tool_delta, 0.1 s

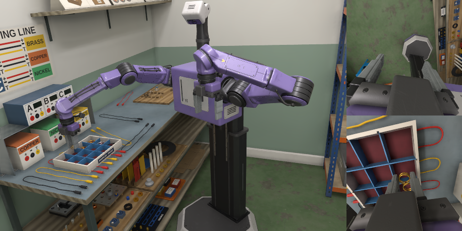R -559 646 1310, 0 100 1, -91 0 41, 28. L 99 412 1032, 0 100 0, -64 0 77, 94. Base. Camera 714, -3 37 93, 100 8 0

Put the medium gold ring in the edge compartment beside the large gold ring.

R501501503500501499473 L500500500 B500500500
